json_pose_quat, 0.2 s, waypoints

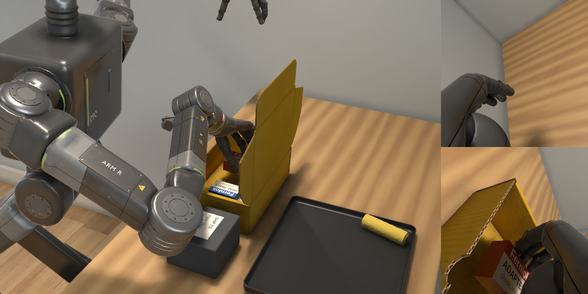R 393 106 64, 46 -11 -88, 23 97 0, 45, tips 15 14 124, 21 74 125, 4 74 124, -13 72 121, -28 70 109. L 315 465 302, 0 0 -100, -100 0 0, 96, tips 15 12 123, 21 -106 124, 4 -106 125, -13 -107 122, -28 -104 102. Base. Camera 563 -978 753, -18 84 -51, 98 21 1
{"right": {"position": [0.393, 0.106, 0.064], "rotation": [0.240, 0.110, 0.964, -0.027], "gripper": 0.045, "thumb": [0.015, 0.014, 0.124], "index": [0.021, 0.074, 0.125], "middle": [0.004, 0.074, 0.124], "ring": [-0.013, 0.072, 0.121], "little": [-0.028, 0.070, 0.109]}, "left": {"position": [0.315, 0.465, 0.302], "rotation": [0.000, -0.707, 0.707, -0.002], "gripper": 0.096, "thumb": [0.015, 0.012, 0.123], "index": [0.021, -0.106, 0.124], "middle": [0.004, -0.106, 0.125], "ring": [-0.013, -0.107, 0.122], "little": [-0.028, -0.104, 0.102]}, "base": [0.000, 0.000, 0.000]}

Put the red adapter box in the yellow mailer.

{"right": {"position": [0.393, 0.106, 0.036], "gripper": 0.030, "thumb": [0.016, 0.030, 0.122], "index": [0.020, 0.064, 0.124], "middle": [0.004, 0.070, 0.123], "ring": [-0.012, 0.070, 0.121]}}
